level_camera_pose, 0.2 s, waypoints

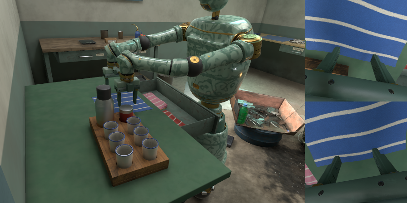R -187 447 1020, 1 100 -1, -88 1 -48, 69. L -97 449 858, 1 100 1, 88 -2 48, 68. Base. Camera 1297, 3 45 89, 100 -6 0
R453612505501600499412501452069 L476612464501600501588498548068 B500500500

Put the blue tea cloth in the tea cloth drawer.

R452617505501600499412500452069 L474618464500600501588499548068
